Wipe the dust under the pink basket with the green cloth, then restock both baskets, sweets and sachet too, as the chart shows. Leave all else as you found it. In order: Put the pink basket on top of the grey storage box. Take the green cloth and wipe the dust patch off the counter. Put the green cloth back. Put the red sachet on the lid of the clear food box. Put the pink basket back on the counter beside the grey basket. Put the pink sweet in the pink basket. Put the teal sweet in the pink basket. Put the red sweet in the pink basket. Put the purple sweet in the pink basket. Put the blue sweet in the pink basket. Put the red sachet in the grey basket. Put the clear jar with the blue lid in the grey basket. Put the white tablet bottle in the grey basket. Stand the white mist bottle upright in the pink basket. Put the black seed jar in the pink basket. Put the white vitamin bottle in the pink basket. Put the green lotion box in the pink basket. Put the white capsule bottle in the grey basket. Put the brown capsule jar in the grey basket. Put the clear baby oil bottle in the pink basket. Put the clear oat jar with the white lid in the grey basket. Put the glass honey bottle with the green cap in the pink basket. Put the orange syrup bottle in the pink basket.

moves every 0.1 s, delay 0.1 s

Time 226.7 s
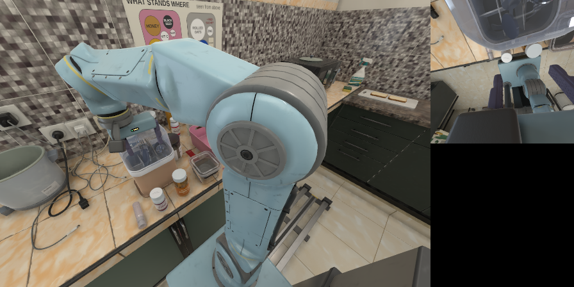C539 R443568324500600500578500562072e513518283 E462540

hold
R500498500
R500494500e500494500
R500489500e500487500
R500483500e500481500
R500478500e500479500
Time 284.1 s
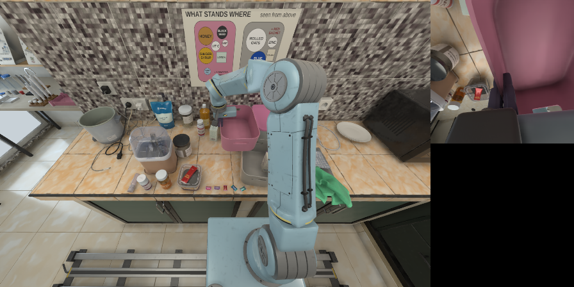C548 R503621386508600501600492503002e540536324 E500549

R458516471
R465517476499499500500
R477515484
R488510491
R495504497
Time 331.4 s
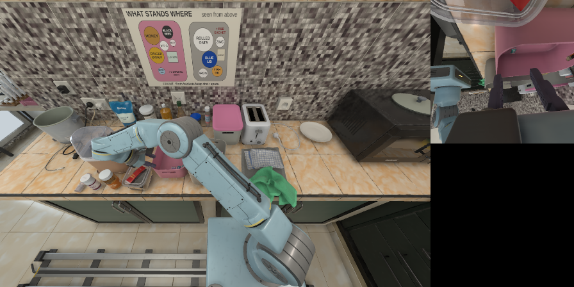C548 R428640342554582521464500593044e475570317 E500549

R461498479506467491500e473509464
R462501480507469493500e479509470
R465505483507473495500
R474511488506480496500
R489518494503490498500
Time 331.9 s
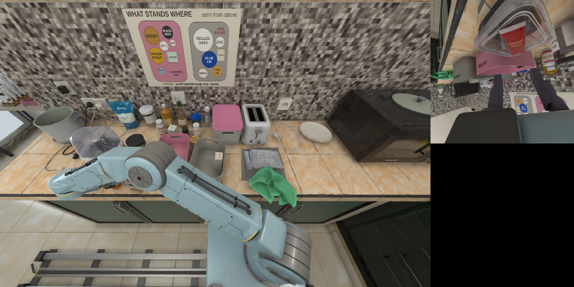C548 R407641331542569559418500558044e461575299 E500549

R498518499
R500509501
hold
hold
hold
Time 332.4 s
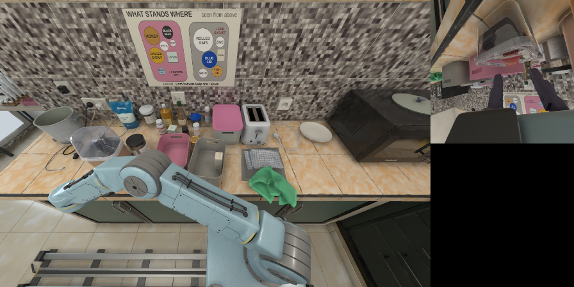C548 R404647329538567564414500550044e459579297 E500549

hold
R500506500500498500500
R500512500500496500500
R500514500
R500511500
R500510500
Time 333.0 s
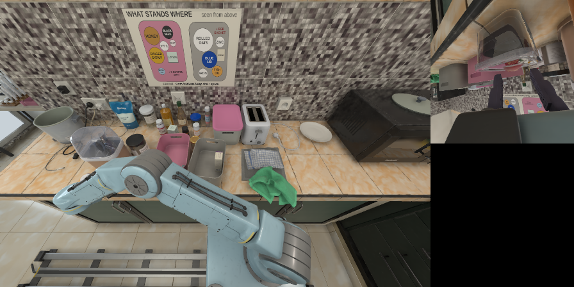C548 R404651329535567566412500547044e458580298 E500549

R500508500
R500504500
R500503500
hold
hold
R500503500499500500490
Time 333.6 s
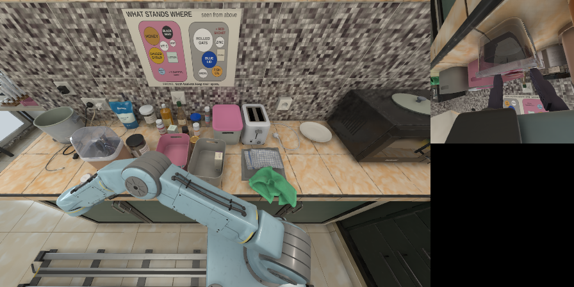C548 R404653329535567566412499547044e458581298 E500549

R500503500499500500490
R500503500499500499490
R500503500500500499466
hold
R501503499499500500500
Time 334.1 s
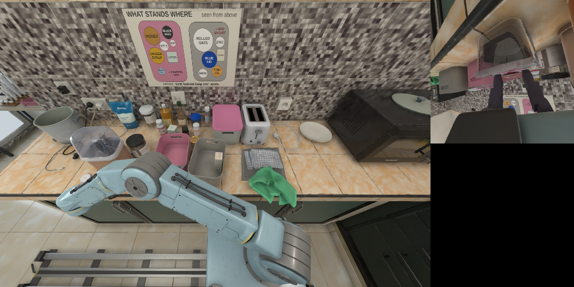C548 R403653329535566566412499547031e457582298 E500549

hold
hold
R501498500
R501488500
R506476502497504501500e509485505
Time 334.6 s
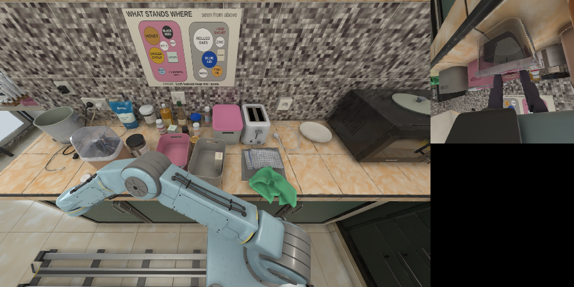C548 R404652329535567566412500547028e458581298 E500549

R513467505495510503500e514479510
R521469510493516505500e518478516
R528477513492522507500e522480523
R532485514491526508500e526483529
R533488515491527510500
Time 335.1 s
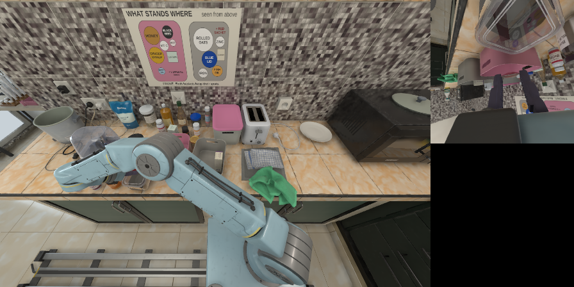C548 R414638334544577546428499570028e466570305 E500549

R532489514491526511500
R532489515492526512500
R531489515494527512500
R530489515496527512500
R530489516497526513500
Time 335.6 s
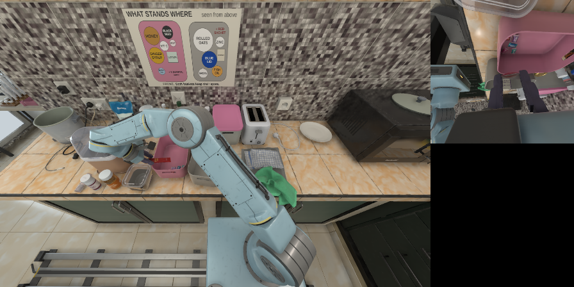C548 R431632342540591513471500596028e485561322 E500549

R530488516498526514500
R530488517499526514500e550483518
R529488518500526514500e550483514
R529489518502526513500e549482507
R529490517504526513500
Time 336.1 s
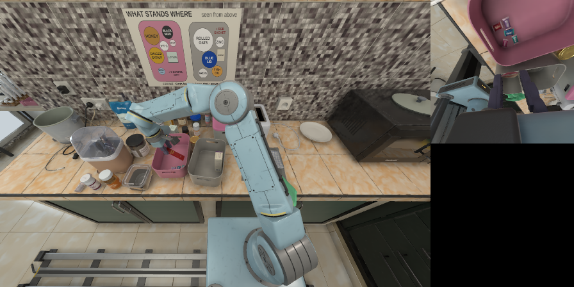C548 R447626351517598497520500598028e511551331 E500549

R530492519505526513500
R530493520506526512500
R530494520507526511500
R530494519508526511500
R530495520509526510500
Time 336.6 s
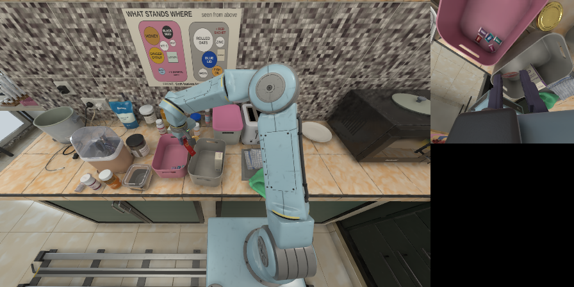C548 R464622361494600505564500577028e534541329 E500549

R531495521510527509500
R531495521511526507500e515483477
R532496521512526506500e509484477
R532497521513526505500
R533497521513526504500
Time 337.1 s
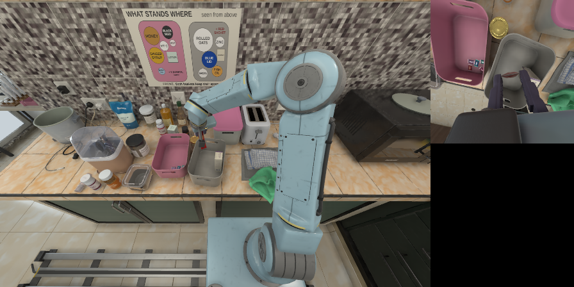C548 R481619373488594531593500537028e544531317 E500549

R533496521513526502500
R533497521514526501500
R529498517512523500500
R523499513509518499500
R515499509506512499500
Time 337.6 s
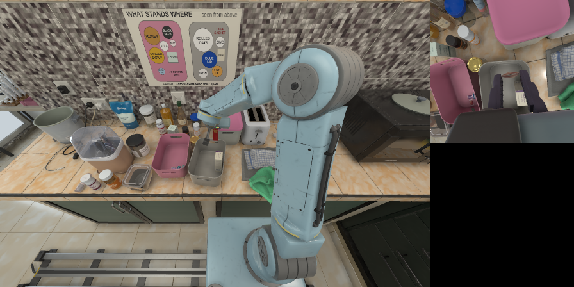C548 R498618383504584554600500492028e539526307 E500549

hold
R501500500501501500500
R500500500
hold
R500505500
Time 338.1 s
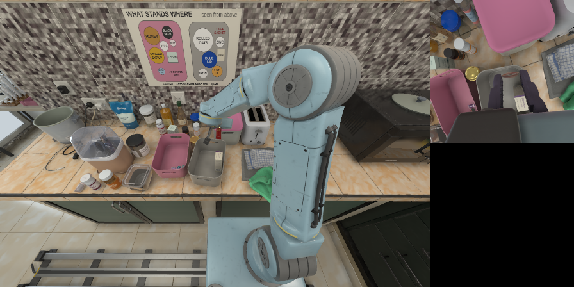C548 R500618385508582557599500485028e537526307 E500549

R500516500
R500525500
R500531499e494511518
R500533500e494513521
R500534500
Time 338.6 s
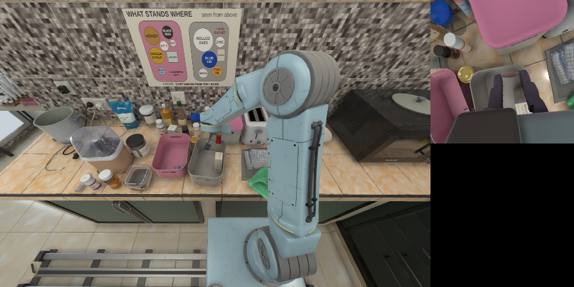C548 R500629385508582557599500485028e535529312 E500549

R499533499
R500533499
R500530500
R501524500
R500517499
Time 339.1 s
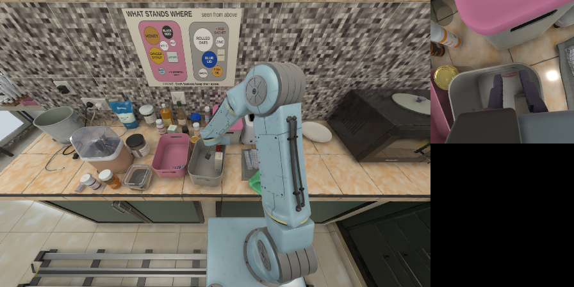C548 R500647385508582557599500485028e530537323 E500549

R500513499
R500509500
hold
hold
hold
R500500500500500500510
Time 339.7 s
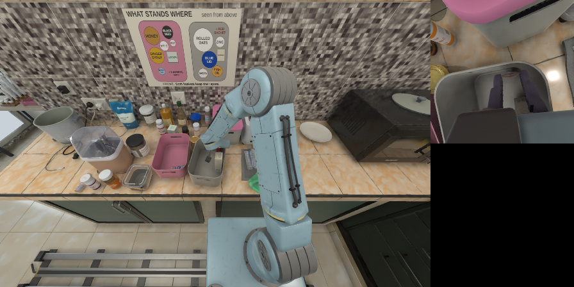C548 R500651385508582557599500485028e529541328 E500549

R500500500500500500509
hold
hold
R499496500
R498488500
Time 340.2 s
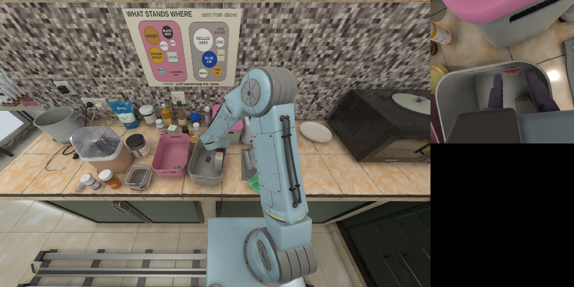C548 R500651385508582557599500485037e529541328 E500549

R499478501
R501470503
R509468509498498500535
R519471519496496500500
R527474527495494501500
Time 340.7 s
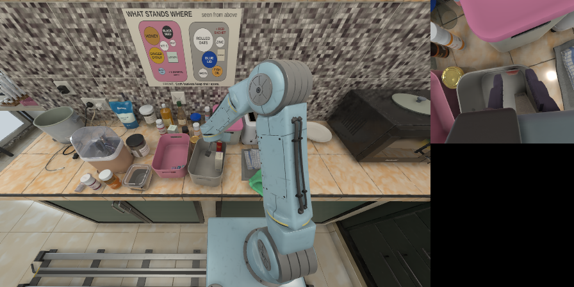C548 R501639387508583556599500486039e532534320 E500549

R529479531495493501500
R530482531495493500500
R532485533494493500500
R534486534494493500500
R536487536494492500500e544520519
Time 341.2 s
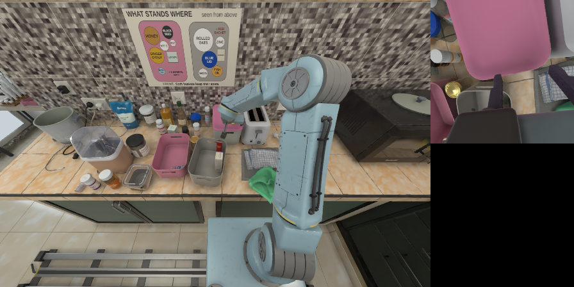C548 R517628403501588548600500498072e550535322 E500549

R537488538494491500500
R540490541493491500500
R541494542493491499500
R539498540493491499500
R537499537494491499500
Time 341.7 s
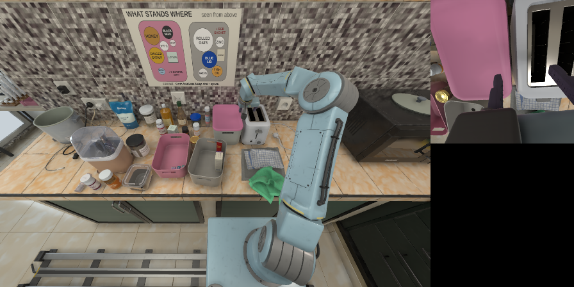C548 R538622424495593536599500513072e570549334 E500549

R533499533495492498500
R524500525496495498500
R515500516498497499500
R507500507499498500500
hold
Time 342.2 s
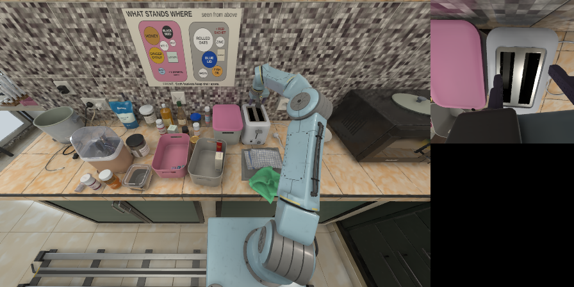C548 R553621439493596527597500525072e572565346 E500549

hold
R500499500
B500502500
B500507500
B500516500
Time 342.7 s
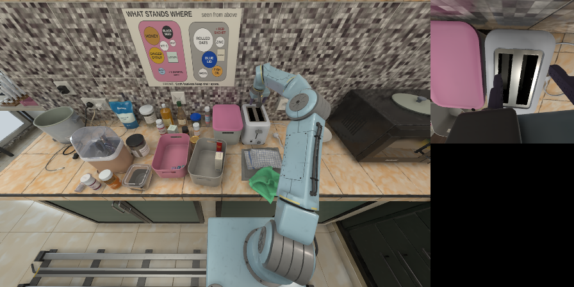C548 R553621440492596526597501526072e572566347 E500549

B500526500
B500536500
B500544500
B500551500
B500556500
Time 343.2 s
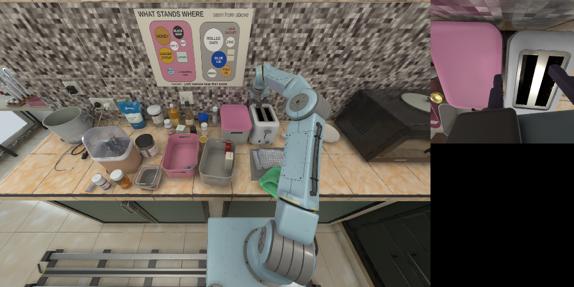C548 R553621440492596526597501526072e572566347 E500549

B500562500
B500564501
B500566501
B500565500
B501564500
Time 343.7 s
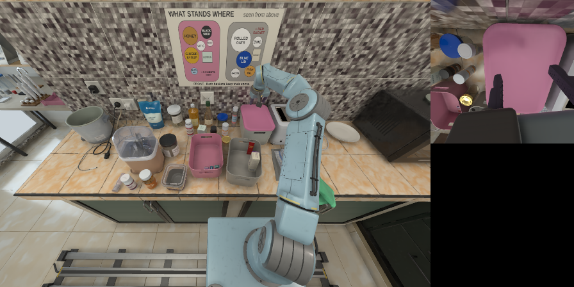C548 R554621440493596526597500526072e572566347 E500549

B501561500
B500556500
B500550500
B500542500
B500534500
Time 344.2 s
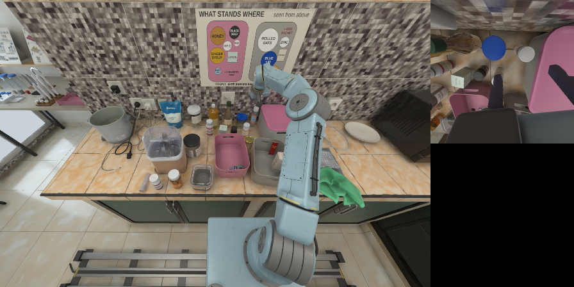C548 R554621440493596526597500526072e572566347 E500549

R501500500 B500525500
B500515500
hold
hold
R501502500 B500500500
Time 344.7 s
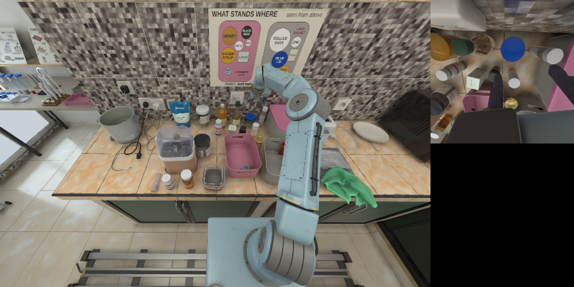C548 R554621440493596526597500526072e572566347 E500549

R501510500
R502520500
R503530500
R502535500
R500537500
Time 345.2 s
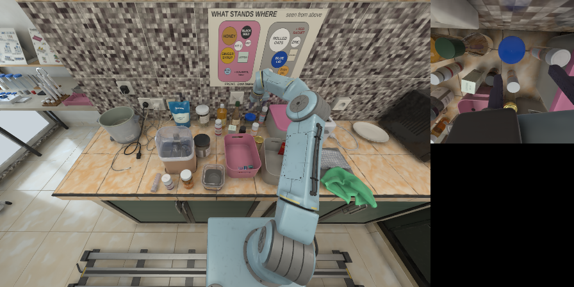C548 R554629440493596526597500525072e573568348 E500549

R500535500
R500530500
R500522500
R500511500
hold
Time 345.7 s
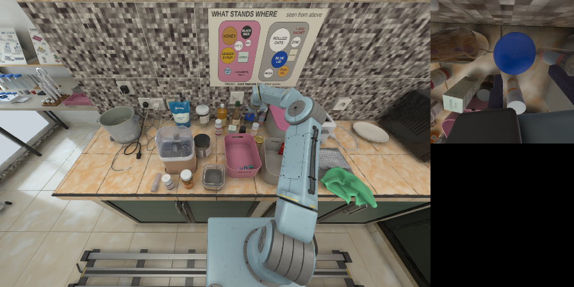C548 R555646440493596526597501525072e575575350 E500549

R499500499
hold
R500500500
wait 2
R501500500
hold
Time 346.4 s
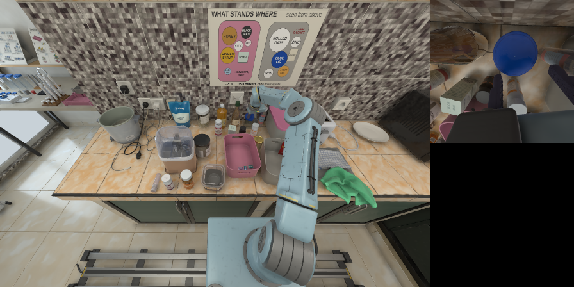C548 R554647440493596526597500525072e575575350 E500549

hold
hold
R496508500
R493517500
R494520501e500511505
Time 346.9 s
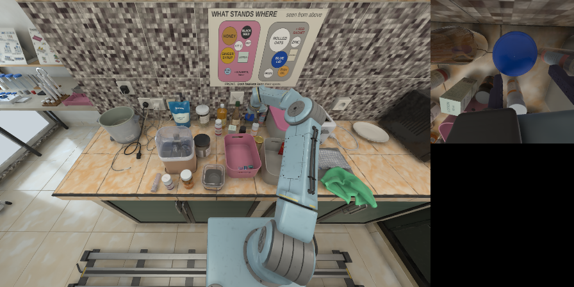C548 R554648440493596526597500525072e575575351 E500549

R498517501e502510504
R500512502e501508503
R499508504e498508504
R498505506e496508504
R498502507e495507504
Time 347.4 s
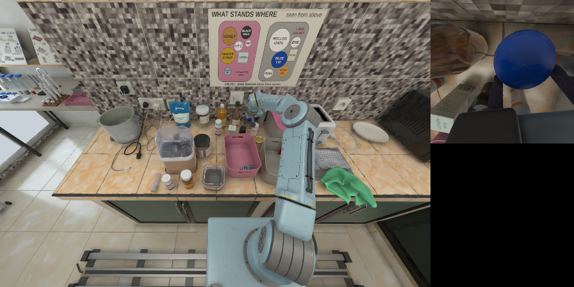C548 R553656441493596526597501525072e575581353 E500549

R499500505e497505503
hold
R500500500
hold
R500500500500500500460
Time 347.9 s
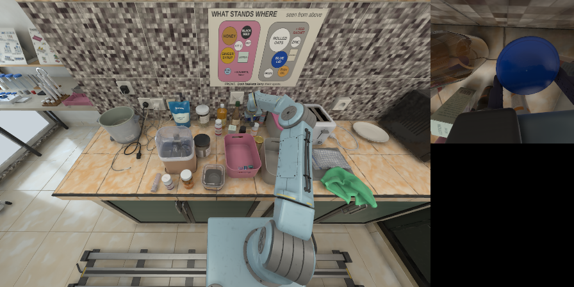C548 R552657443493596526597501525072e574583354 E500549

R500500500500500500460
R500500500500500500460
R500500500500500500490
R500500500500500500490
R500500500500500500490
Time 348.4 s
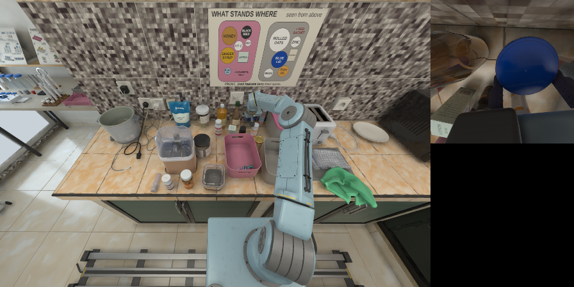C548 R552657443493596526597500525067e574583354 E500549

R500499500
R500492500
R500482500
R500468500
R500456500
R501447495500502499490
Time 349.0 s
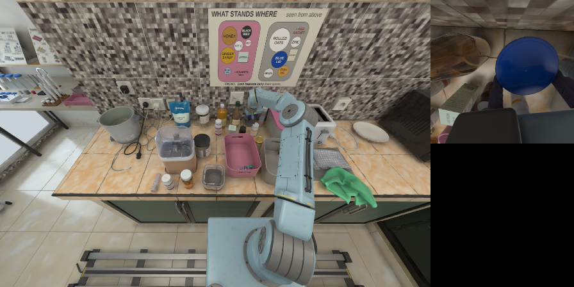C548 R552649443493596526597501525064e573579353 E500549

R504445487500506499490
R508455471500512500490e508456472
R512467457500518500500e513451462
R515481449500521500500
R515490445500523500500
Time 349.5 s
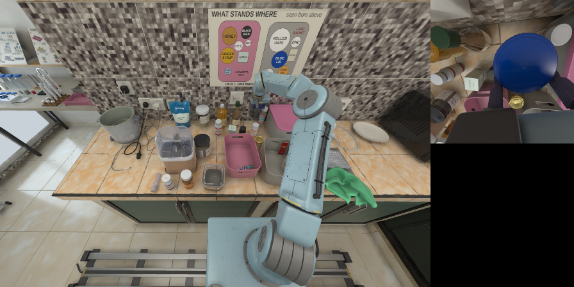C548 R555625431498596528600500508063e575558340 E500549

R516494442499524500500
R516495440499525500500
R517496439500525500500
R517495439500525500500
R516496438499525500500e487472457
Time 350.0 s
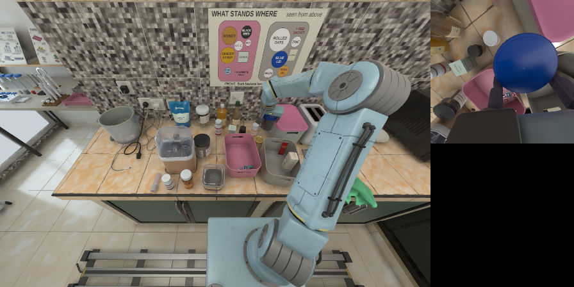C548 R564621400510596526593500464063e572534316 E500549

R516498440499525500500
R516500443499524500500
R514501447500522500500
R511502458500517500500
R508502470499512500500
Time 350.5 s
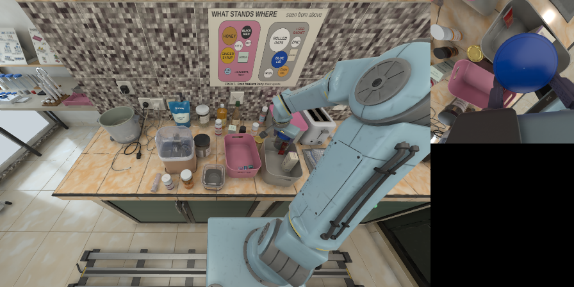C548 R572620369520596519568500427063e563522294 E500549

R504501484499507500500
hold
hold
hold
hold
